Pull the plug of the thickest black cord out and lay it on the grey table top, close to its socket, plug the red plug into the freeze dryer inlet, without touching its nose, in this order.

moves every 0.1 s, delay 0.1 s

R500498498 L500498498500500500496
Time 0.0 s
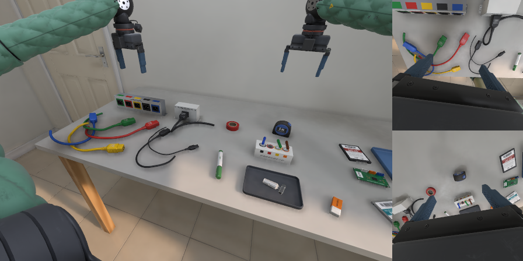C535 R600551417500600500586500448110e636513296 L437550426500600500586500448110e350533343

L505502499
L511508500500498500490e508498509
L522518501500496500500e512497513
L535530503500495500488e517489516
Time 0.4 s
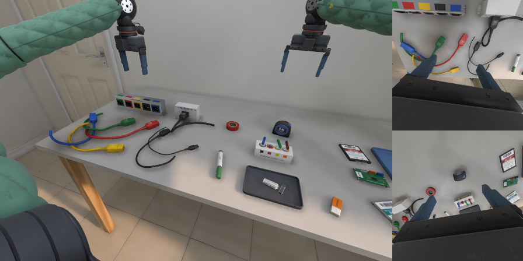C535 R600550417500600500586500448110e636513296 L440553427500600500587500450096e351533344

L542537504500495500500e522484519
R501499498 L546541504501494500489e527481522
L548542505501493500500e531481524
L547540505500493499489e535482526
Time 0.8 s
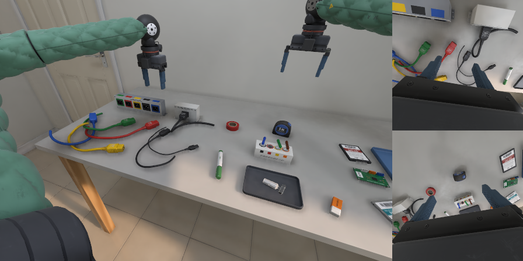C535 R600551417500600500586500448110e636513296 L459571429499600500591501458073e358528350

L546541504500494499500e537484527
L544539504501494499496e539486527
R500498498 L535530503501495499500e532496523
L524520501500496499500e522508519
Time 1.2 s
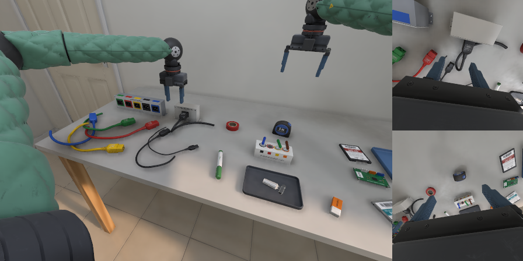C535 R600551417500600500586500448110e635513296 L480590432499600500595501467058e374521362

R499498498 L512509500e514512514
L504502499e508510509
Le506509507
L501498499
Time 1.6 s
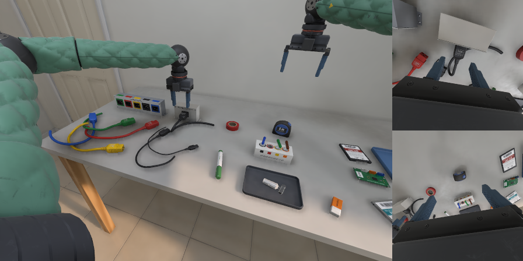C535 R600551417500600500586500448110e635513296 L483593433500600499595500469058e376524365

Le506506506
hold
hold
R500498498
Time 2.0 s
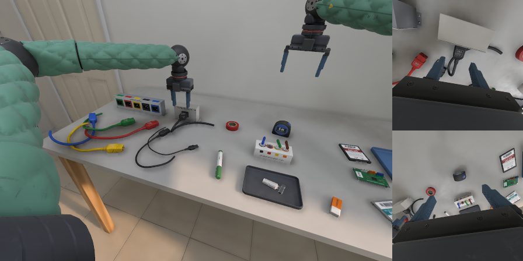C535 R600551417500600500586500448110e635513296 L483593433500600500595500469058e376527365

L500498498
R501498498
L501498498
L501497497
hold
L500497498
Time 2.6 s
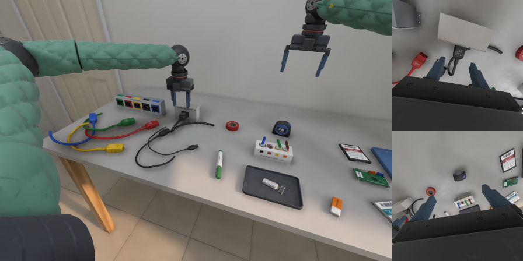C535 R600551417500600500586500448110e636513296 L483593432500600500595500469058e375527365

hold
hold
L502504500
L503511502500501501500e511509510
L503519504501503501500e510516511
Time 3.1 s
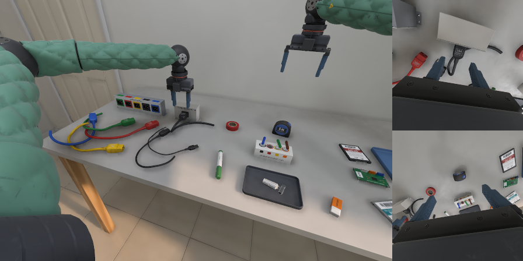C535 R600551417500600500586500448110e636513296 L483594433500600500595500469058e376527366

L504526506501503500500
L503526504500502500500
R500498498 L502522501
L501515499
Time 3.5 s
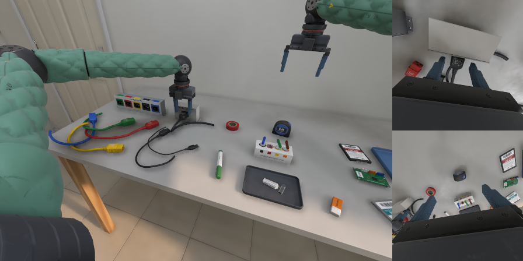C535 R600551417500600500586500448110e635513296 L485606435499600500594501465058e378533369

L500509498
R500498498
L500499499
L500498499500501500460
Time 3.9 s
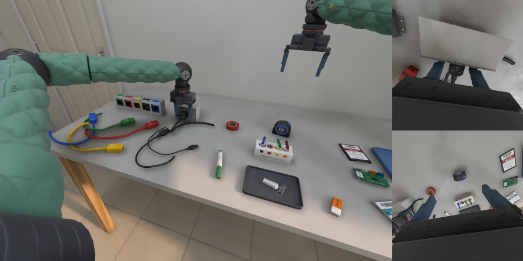C535 R600550417500600500586500448110e635513296 L485610435499600500594501465058e378534369

L500498499500501500460
L500498499501500500460
hold
hold
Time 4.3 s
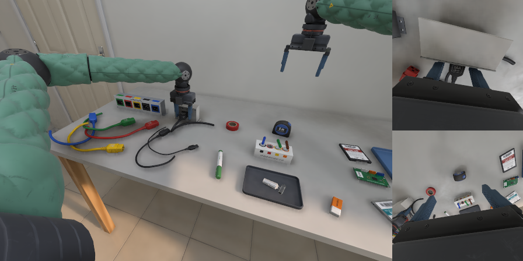C535 R600550417500600500586500448110e635513296 L485610435499600500594501465058e378534369

hold
hold
L501498498500500500460
hold
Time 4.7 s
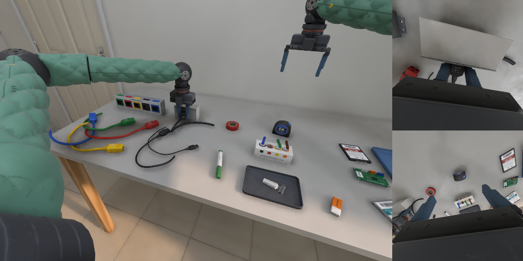C535 R600550417500600500586500448110e635513296 L485610435499600500594501465033e378534369

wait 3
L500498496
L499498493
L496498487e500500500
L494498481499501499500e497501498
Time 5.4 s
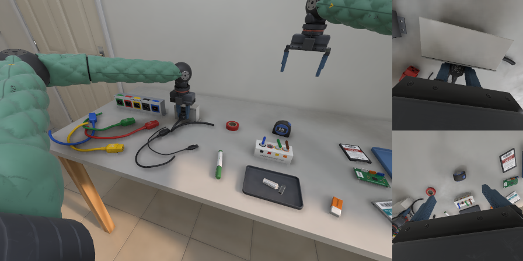C535 R600551417500600500586500448110e635513295 L485610435499600501594501465033e377534368

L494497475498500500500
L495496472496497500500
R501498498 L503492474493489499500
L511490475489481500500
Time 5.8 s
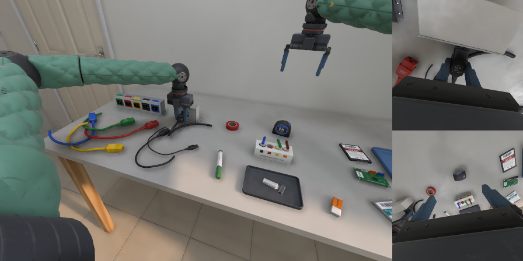C535 R599550417500600500586500448110e636513295 L483609427500600499594500467033e373535365

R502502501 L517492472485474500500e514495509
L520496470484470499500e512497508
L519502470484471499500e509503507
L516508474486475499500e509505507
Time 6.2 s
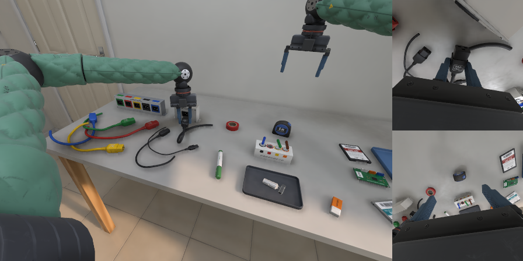C535 R600551417500600500586500448110e635513296 L490607414506597478599496510035e375535367

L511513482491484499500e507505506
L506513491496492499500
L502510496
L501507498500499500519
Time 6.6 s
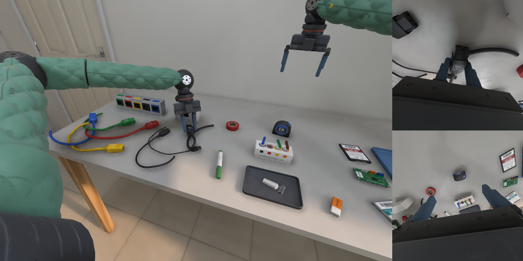C535 R600550417500600500586500448110e636513296 L494612408513594468595497530035e376536368

L501504499
hold
hold
hold
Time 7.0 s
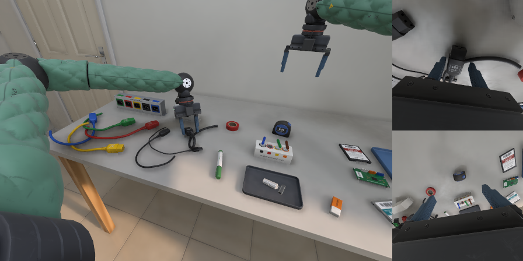C535 R600551417500600500586500448110e636513296 L495615408513594468595497531054e376537368

hold
hold
hold
hold
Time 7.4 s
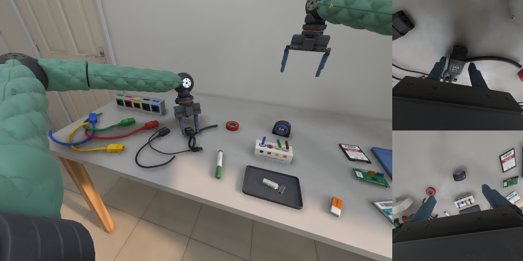C535 R600551417500600500586500448110e636513296 L495614408513594468595497531054e376537368

L499499499
hold
hold
hold
L499491501
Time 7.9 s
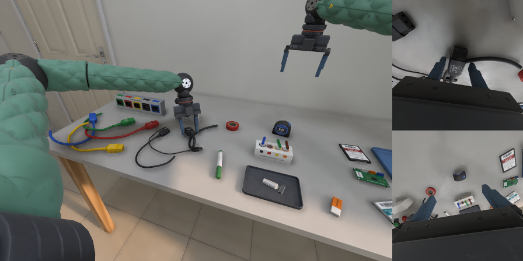C535 R600551417500600500586500448110e636513296 L494615408513594468595497531054e376537368

L498483504500501500500
L493471507501503500500
L486463510502506500503e500491498
L474463511504514501500
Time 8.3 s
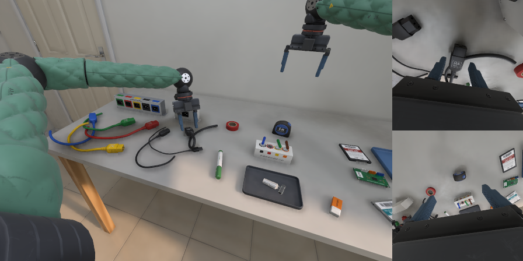C535 R600551417500600500586500448110e635513296 L493608410513594469596497529054e375536367

R500498498 L463468511507523502500
L454481511509529502500
L447490512511534501503e478509484
L445497512511536500500e473514480
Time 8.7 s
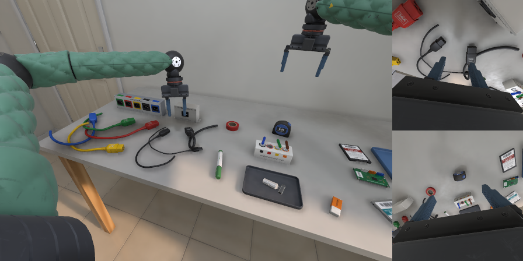C535 R600550417500600500586500448110e635513296 L474595416501598478600497491057e364537359

L447500512511536498500e472520478
L450508511510534497500
L456514510509530497500
L469514507507522498500
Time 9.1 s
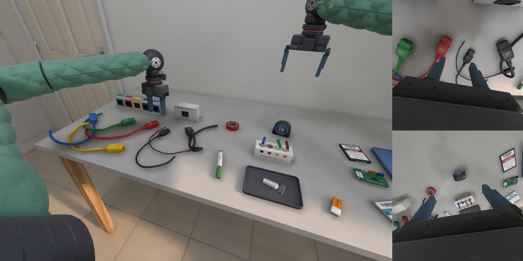C535 R600550417500600500586500448110e636513296 L451597422498600494581498442057e350548347

L483511503504512499500
L492506501502506499500
R501499498
R501498498 L499499499
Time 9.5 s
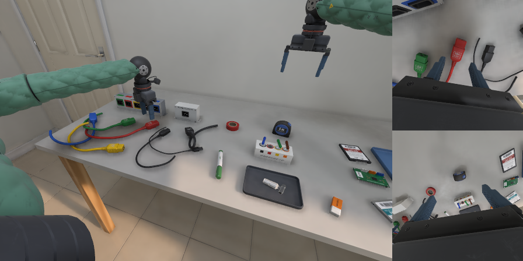C535 R600551417500600500586500448110e636514296 L445602424500600500570500428057e347552343

hold
hold
L500498498
R500499498
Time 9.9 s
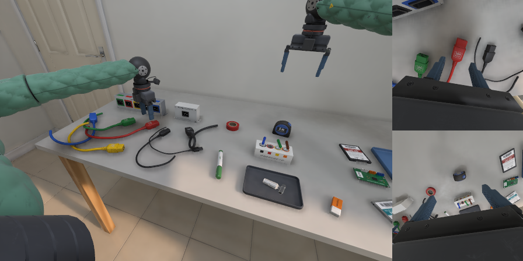C535 R600550417500600500586500448110e636513296 L444602424500600500570500428057e347552343

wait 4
L501498499
hold
hold
hold
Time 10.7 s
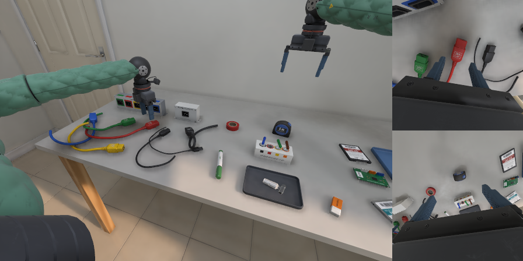C535 R600551417500600500586500448110e636513296 L444602424500600500570500428057e347552343

L500503498500502500496
L500510499500503500492
L501517500500504499500
L501522500500504499494
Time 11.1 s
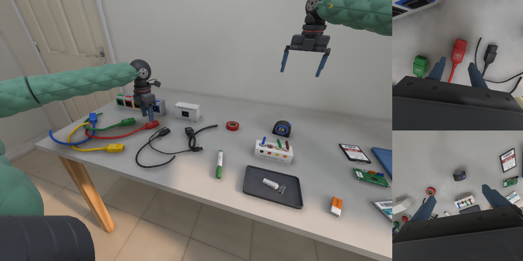C535 R600551417500600500586500448110e636513296 L444606424500600500567500426049e347553343

L500522499500503499500
R501498498 L500519499
L500513498
L501507498
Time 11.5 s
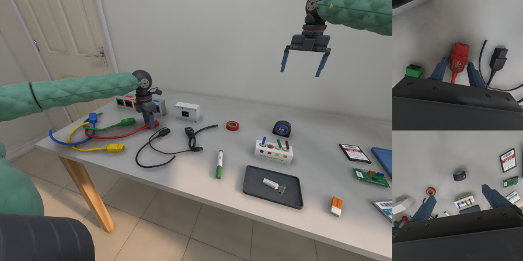C535 R600550417500600500586500448110e636513296 L444616424501600499565499424047e347554343

L501502499
hold
hold
L500498499500500500460
L500498498500500500460
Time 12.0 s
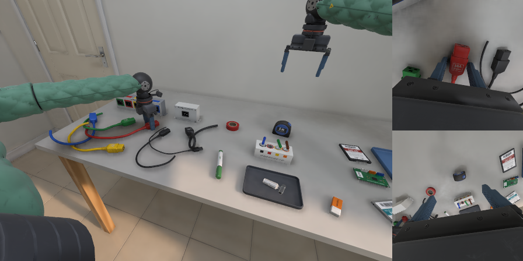C535 R600550417500600500586500448110e636513296 L445617424501600500565499424047e347554343

L500498498501500500460
L500498499501500500461
hold
hold
hold
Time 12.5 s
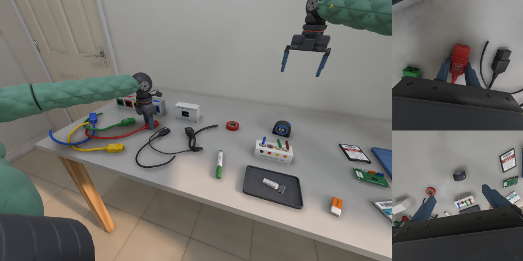C535 R600550417500600500586500448110e636513296 L444617424501600500565499424033e347555343

hold
L500491498499500500500
L500483498
L499472499498500499500
L498463498497500498500
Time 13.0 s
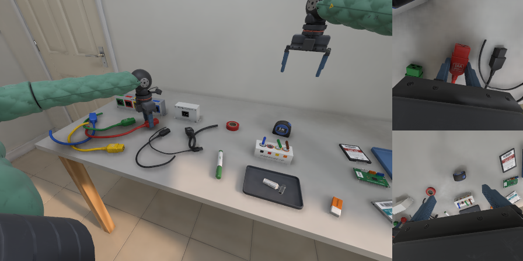C535 R600550417500600500586500448110e636513296 L444613424501600499565498424033e347554342

L498460494
L501462489498500499500
L505468481
L508475475
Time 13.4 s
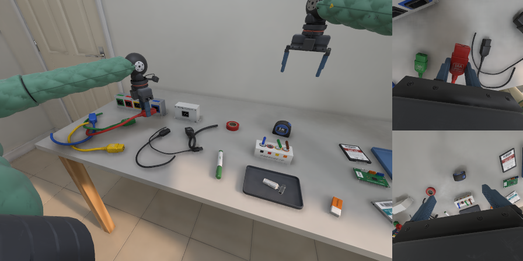C535 R600550417500600500586500448110e636513296 L444597421504600496565494424033e346554341

L508484477
L506490483
L503494491
L501497497499500500500
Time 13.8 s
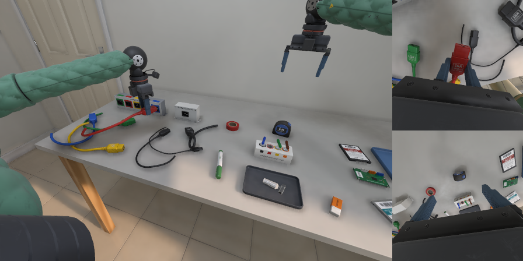C535 R600550417500600500586500448110e636514296 L447591413504600495565494424033e345554340

hold
hold
hold
hold
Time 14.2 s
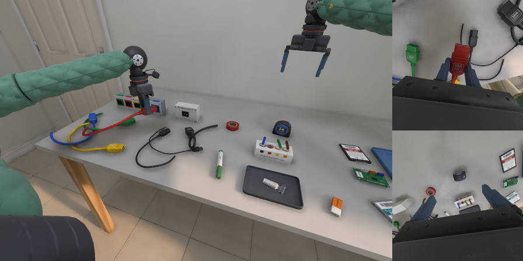C535 R600550417500600500586500448110e636513296 L447591413505600495564493424033e345554340

hold
hold
hold
hold
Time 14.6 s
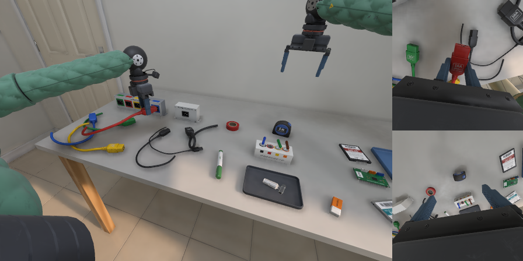C535 R600550417500600500586500448110e636513296 L447591413505600495564493424033e345554340

hold
hold
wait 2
L504493500500499501500
L510488502500496501500
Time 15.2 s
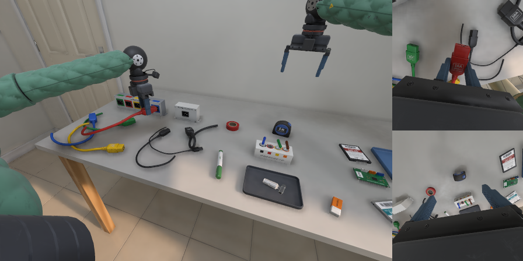C535 R600550417500600500586500448110e636513296 L447591413504600495564493424033e345554340

L523488506501490501500
L538491510502484502500e527474529
L550496515502479502500e536470536
L555500517502476502500e542469538
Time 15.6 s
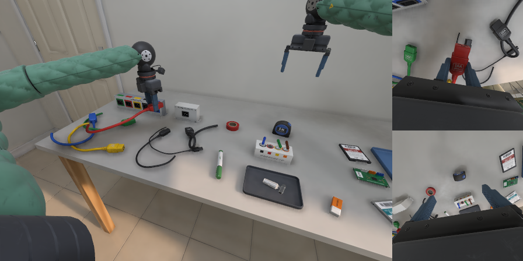C535 R600550417500600500586500448110e636514296 L457588416503600496575495434033e351547348

L549509516502479502500e542476535
L541517515502482501500e538485530
L526528511501489500500e527495521
R499498498 L514535508501495500500e519502515
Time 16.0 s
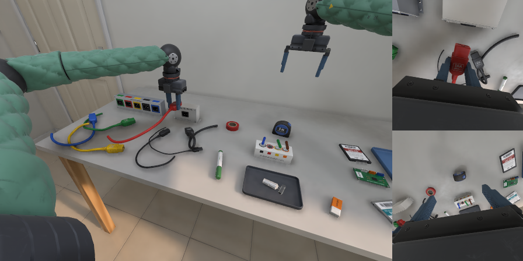C535 R600551417500600500586500448110e635513296 L479594425501600500593499463033e369537363

L506534506e513506511
L502528503e508508508
L501519501e508505507
L500509499e506502505
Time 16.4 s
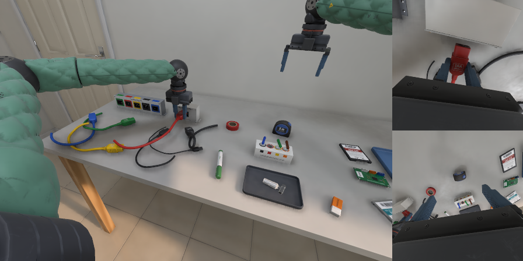C535 R600550417500600500586500448110e636513296 L482609427501600500594499465033e372539365

L500502499e505501504
R501498498
hold
hold
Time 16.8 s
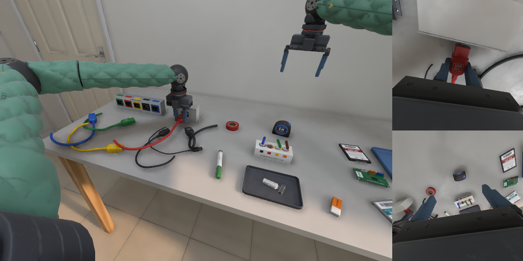C535 R600550417500600500586500448110e636513296 L482610427501600500594499465033e372539365

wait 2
L501498500499499499500
L502498502499499497500
L502498503
L501498503
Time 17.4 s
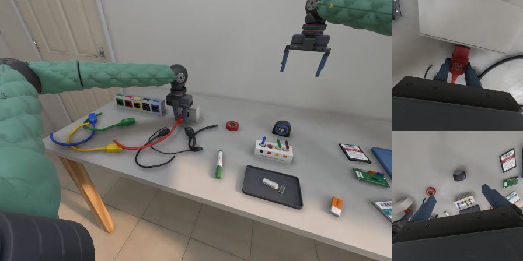C535 R600550417500600500586500448110e635513296 L482610429503600500594497466033e371540365

R500498498 L502497504
L503497505
L504498506
L504499508
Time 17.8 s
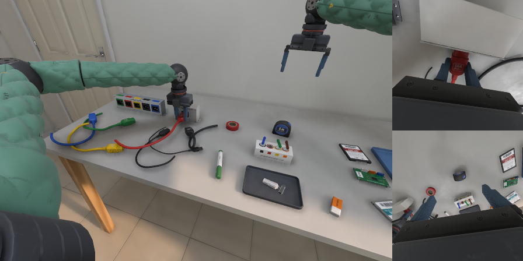C535 R600550417500600500586500448110e636513296 L483610431503600499594497466033e373539367

L504498509
L504499511
L504499510
R500499499 L505499511
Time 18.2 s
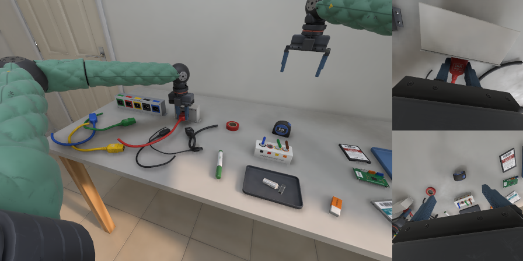C535 R600550418500600500586500448110e635514297 L484610433502600499594498466033e376539369

L505499511
L504499510
L502499505
L501498502
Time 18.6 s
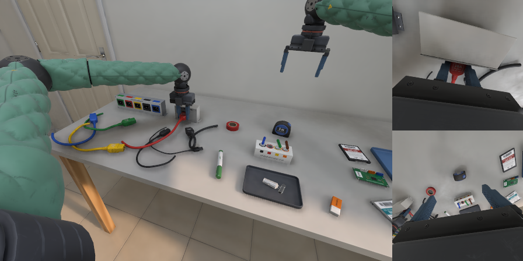C534 R600550418500600500586500448110e635514298 L485610435502600498594498466033e377539370

hold
hold
L502498502
R500498498
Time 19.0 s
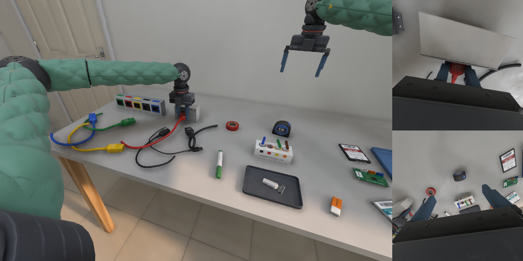C535 R600550418500600500586500448110e635514297 L485610435502600498594498466033e377539369

L502498502501500498500
L501498500500500498500
L500498498499501498500e503499502
L500498497
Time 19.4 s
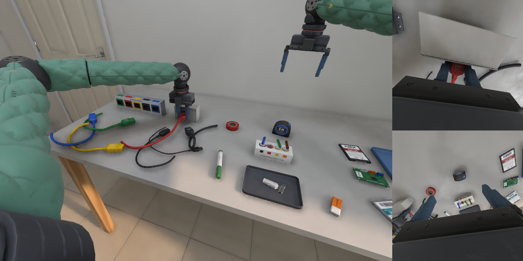C535 R600551418500600500586500448110e635514296 L484610434502600498594498466033e376538369

L500498496
hold
hold
hold
hold
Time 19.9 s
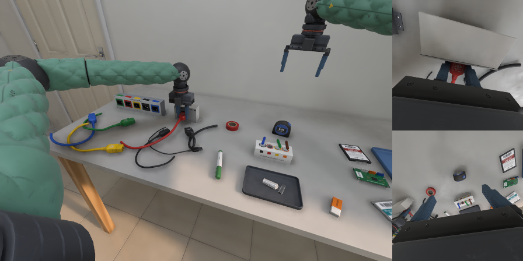C535 R600551417500600500586500448110e635513296 L484610434502600498594498466033e376538368

L500498496499501498523
hold
hold
hold
hold
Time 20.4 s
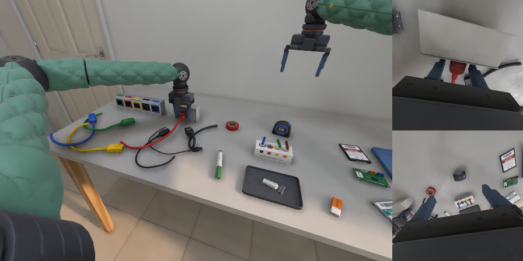C535 R600550417500600500586500448110e636513296 L484610433503600498594497466056e375539368

L501494499
L500487499
L499476497
L498467496
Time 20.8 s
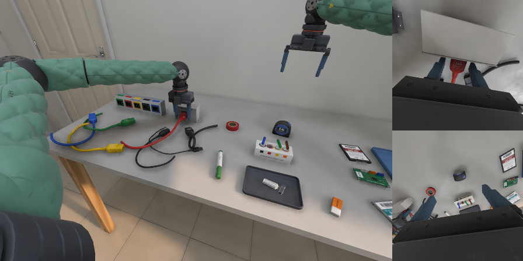C535 R600551417500600500586500448110e635513296 L484608434504600497594496465056e375538368

L497463494501499501500e503490500
L497464492e502489499
L498471493501500501500
L499483496
